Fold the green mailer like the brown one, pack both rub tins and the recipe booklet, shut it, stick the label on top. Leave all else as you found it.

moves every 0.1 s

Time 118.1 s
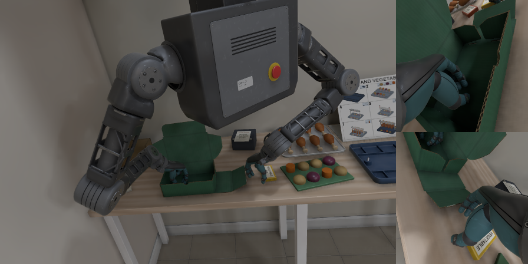C526 R535668459500600501444499583052t515513624i523580625m506580625r490540566e626586477 L451671476500600500423500436015t517468623i523439624m506436624r490459565e420597378

R488504499510500508500e491511491
R488497498513499510500
R487494498514498511500
R485495498515497511500i502504500 Lt498502501
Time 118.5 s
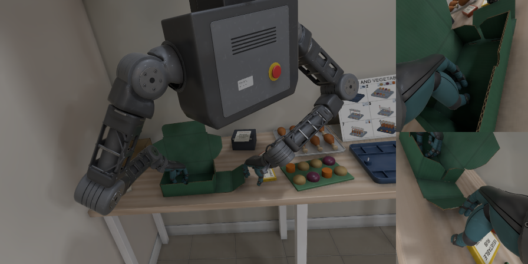C526 R531667460488598518445478580050t515513624i521577625m506580625r490540566e623589474 L451671476500600500423500436015t517468623i523439624m506437624r490459565e420597378

R482497499514496511500 Lr500500499
R480499501514495511500i503505500
R479500502512492510500
R481499503510489509500i504502501
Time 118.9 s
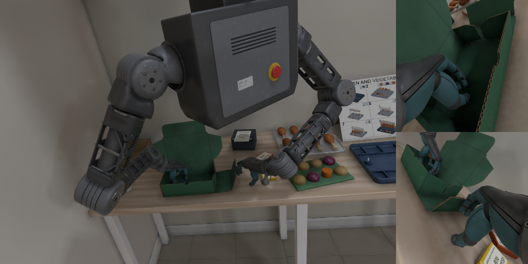C526 R522666461471589536445454570052t515513624i523581625m506580625r490540566e619593471 L451671476500600500423500436015t517468623i523438624m506436624r490459564e420597378

R485496504509486508500
R485494505508485508500 Lt498503501
R484492506507485508500
R483490506506485508500i501502500
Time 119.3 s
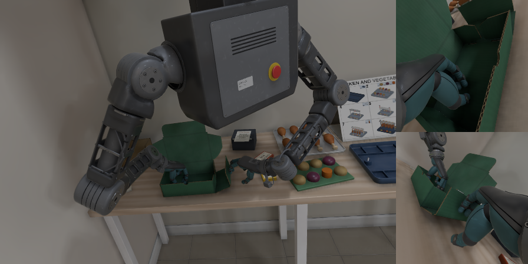C526 R516663463454580539439440552052t515513624i525580626m506580625r490540566e617593478 L451671476500600500423500436015t517468623i523439624m506436624r490459564e420597378

R482489506504484507500i501503500
R480488506503482504500
R480487507501481502500
R479488507500481500500i500502500
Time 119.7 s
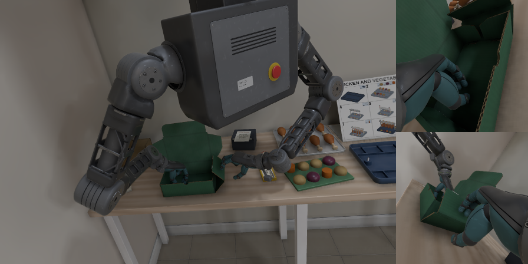C526 R507658466440574530433433533052t515513624i525581626m506580625r490540566e617591487 L451671476500600500423500436015t517468623i523439624m506436624r490459564e420597378

R479490508499482499500
R477492508499482498500
R476495508499483496500i500500499
R473501506499487493500i500499500e486501516
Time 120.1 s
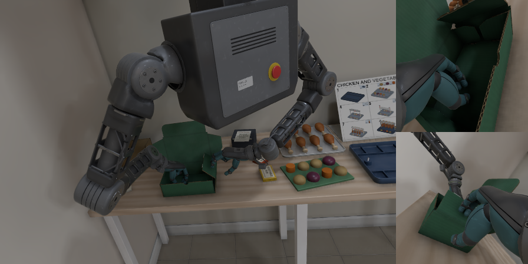C526 R498655468437576513425435516053t515513624i524582625m506580625r490540566e615588497 L451671476500600500423500436015t517468623i523439624m506436624r490459564e420597378

R473506504498493489500e484507508
R479509503498497486500
R486510501498499483500i499499500
R493511501498500482500m501501501
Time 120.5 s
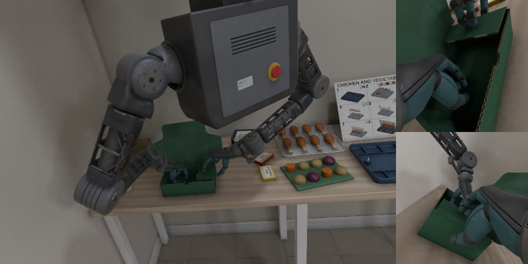C526 R489658470451587507414450512052t515513624i524581626m506581625r490540566e609590500 L451671476500600500423500436015t517468623i523439624m506436624r490459564e420597378

R497510500498500484500
R501507499499500490500
Rm500499500
hold
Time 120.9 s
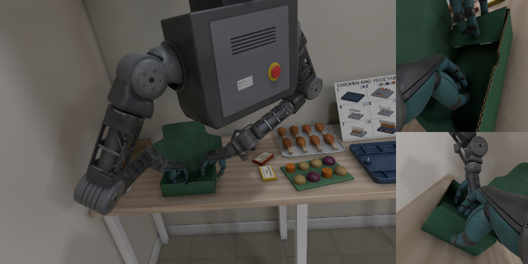C526 R488660470464593505408463513053t515513624i523581625m507582626r490540566e605591503 L451671476500600500423500436015t517468623i523439624m506436624r490459564e420597378

Rm500498500
R502501500
R501502500500499498500t500505500m500499500
R499503499499497495500
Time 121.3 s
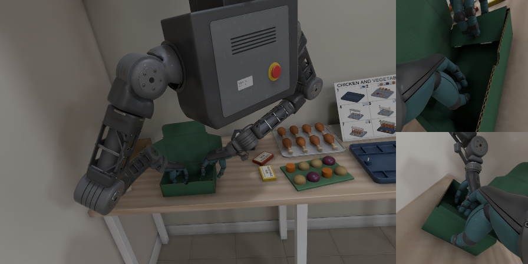C526 R489660470465593505407464512052t515514624i523581625m507581626r490540566e604591503 L451671476500600500423500436015t517468623i523439624m506436624r490459564e420597378

R498504499499496493500t500505500
R499504500499497492500t500504500
R501504500499499492500t500502500i500498500m500498500
R501503500499500492500t500505499i500496500m500496499r500500499
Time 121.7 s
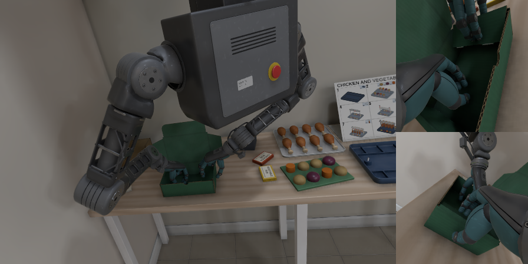C526 R488662469474597502404474509046t515520624i523581625m507581626r490540566e600591508 L451671476500600500423500436015t517468623i523439624m506436624r490459564e420597378

R503503499500500492500t500505499i500495500m500495499r500500498
R503502500500500494500t500505499m500495499
R505502499500500495500i500496500
R505502499499500495500r500500499
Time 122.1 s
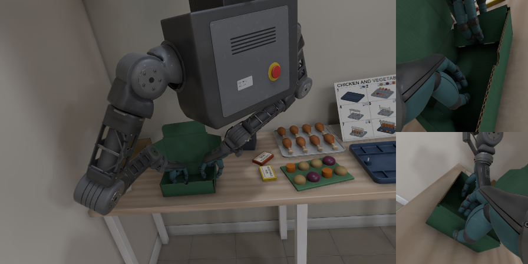C526 R489662469482598502402482509040t515524623i524579626m507580625r490540564e597591510 L451671476500600500423500436015t517468623i523438624m506436624r490459564e420597378

R506503499499500494500t500501500i500495499m499494499
R506504499500500494500t500501500i500495499m500494499
R506504499500500494500t500501500
R507505499499500494500
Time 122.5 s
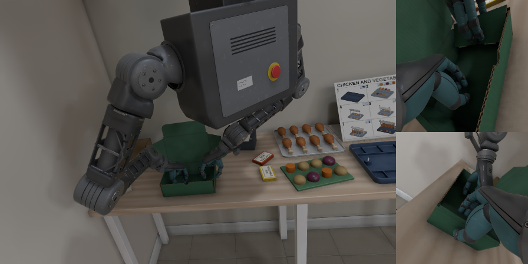C526 R489662469488599501401488509040t516525623i524579625m507581625r490540563e595590512 L451671476500600500423500436015t517468623i523438624m506436624r490459564e420597378

R507505499499500495500
R507504499500500496500
hold
Rt500502500i499495500m499495500
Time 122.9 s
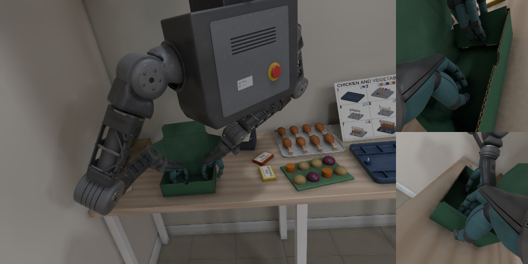C526 R490663469493600501401493509037t516525623i524578625m507577625r490540563e594590512 L451671476500600500423500436015t517468623i523438624m506436624r490459564e420597378

R502500500500500500500 L502500500500500500500
Rt500502500i500496500m500496500
Rt500502500i500496500m500496499r500501499 L501501500
Rt500502500i500496500m500496500
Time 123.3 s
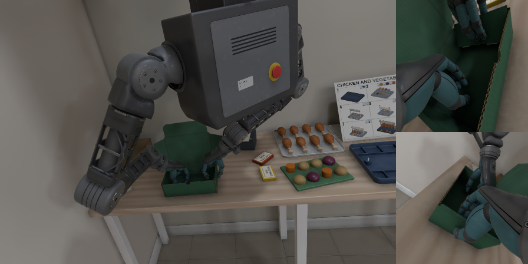C526 R491663469493600501401493509031t516528623i524574625m506574625r490541563e594590512 L452671476501600500423500436020t516470624i524435625m506435625r490459564e420597378

R500501500t500502500
Rt500503500m500496500
Ri500496499m500496499
R500502499t500504499
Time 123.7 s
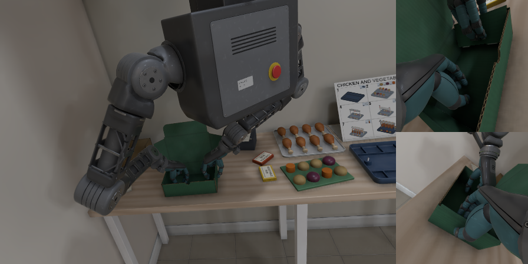C526 R491663469493600501401493509028t516529624i523572625m506572625r490541562e594590512 L452671476501600500423501436020t516470623i524435625m506435625r490459564e420597378

R499503499i500496499m500496499r500500499
R499503499500500499500t500504499i500497500r500500497 Lr500500501
Rt500501500i500499500m500498500
Rm500499500 Lt500502500
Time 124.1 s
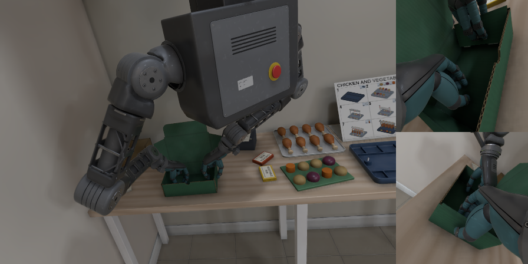C526 R490664469493600501401493509025t516529623i524570625m506570625r490541560e593591512 L452671476501600500423501436020t515470624i524435625m506435625r490459564e420597378

Rt500499500i500501500m500501500
Rr500500501
Rt501510498i499496500m500496499r500500502 Lt500499500
Rt501512497i499493499m500493498r500500501 Lt500496500i499501500m500502500r500500498
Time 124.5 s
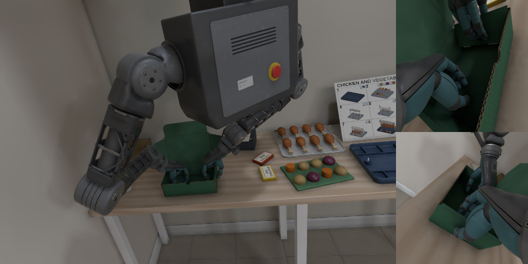C526 R490664469493600501401493509026t516529623i523570625m506570625r490541560e593591512 L452671476501600500423501436021t515471623i524435625m506435625r490459565e420597378

Lt500495500r500500497
R500500500t500511497i500493498m500494498 Lt500497500
Rt500512496i500493498m500494498 Lt501500500m500499500r500499497
Rt501513496i500493498m500493498r500500499 Li501500500r500499499
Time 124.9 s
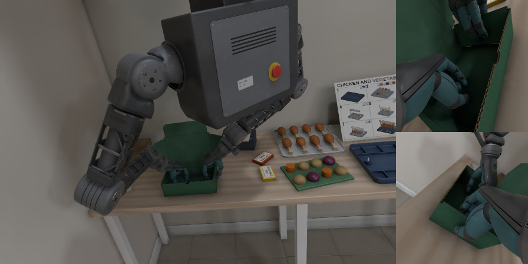C526 R490664469493600501401493509019t516532623i523567624m506567624r490541561e593591512 L452671476500600500423501436018t515469624i523435625m506436625r490459561e420597378

Rt501514495i499493498 Lt500502500
Rt501515495i499492498m499493498 Li500499500m500499500r500501502
Rt501517495m499492498
Rt501517494i499491498r500501499 Lr500501502
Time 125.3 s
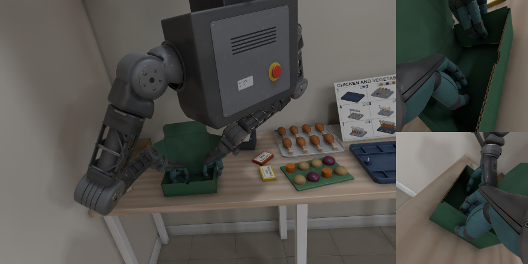C526 R490664469493600501401493509018t515533623i523566624m506566624r490541560e593591512 L452671476500600500423500436019t515469623i523436625m506435625r490459562e420597378

Rt502519493i499490498m500491497 Lt500502501
R499500500t502520492m500489496 Lr500500501
Rt502522492i499489497r500500499 Lr500500501
Lt500503501i500499501m500499501r500500503
